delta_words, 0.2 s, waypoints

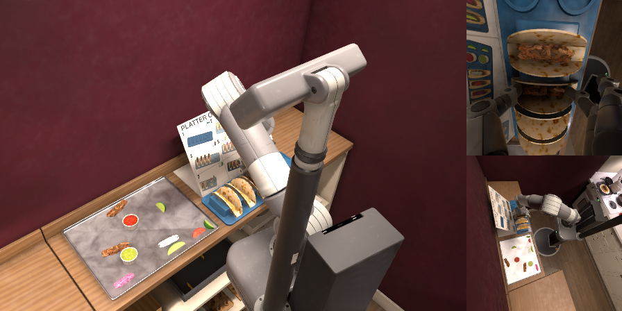R 143 1154 1150, 1 100 0, 67 -1 -74, 82, tips 0 -55 176, 30 104 172, 0 51 178, -30 105 171. Base. Camera 2083, 4 67 75, 100 -5 0

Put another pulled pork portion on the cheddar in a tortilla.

R right 0 close 1t500499500i500500501m500501500r500499500 B500500500
